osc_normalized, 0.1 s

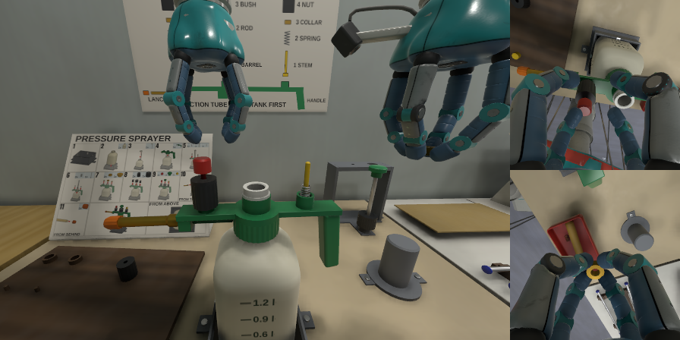R 400 -61 289, -1 0 -100, 73 -68 0, 12, tips 0 -12 123, 12 0 123, 0 13 123, -13 0 123. L 362 173 300, 0 0 -100, 99 -16 0, 44, tips 0 29 123, 29 0 123, 0 -28 123, -28 0 123. Base. Head 22 17. Camera 164 35 321, 89 35 -30, 37 -93 0

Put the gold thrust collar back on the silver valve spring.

[-0.023, 0.090, 0.004, -0.005, 0.010, -0.264, 1.00, 0.000, 0.000, 0.000, 0.000, 0.000, 0.000, 0.000, 0.000, 0.000, 0.000, 0.000, 0.000, -0.024, 0.158, -0.062, -0.008, 0.011, 0.077, 0.30, 0.000, 0.000, 0.000, 0.000, 0.000, 0.000, 0.000, 0.000, 0.000, 0.000, 0.000, 0.000, 0.000, 0.000, 0.000, 0.000, 0.000]
